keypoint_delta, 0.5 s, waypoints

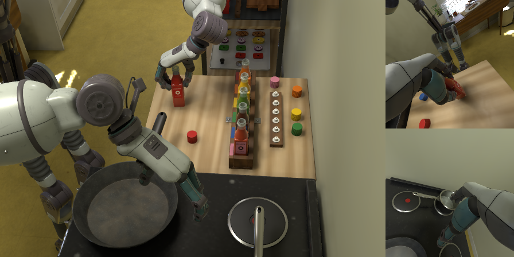R -84 760 570, 0 100 0, 83 0 -55, 119, tips 21 -14 152, 30 130 154, 6 130 155. L -107 988 1200, 0 100 0, 100 0 0, 35, tips 22 -31 153, 34 -86 154, 9 -86 154. Base. Camera 1084, -4 71 70, 100 5 0

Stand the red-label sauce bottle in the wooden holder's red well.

R500500500i500500500m500500500 L553434513493498507523501510t502480495i499509498m500510497 B500500500
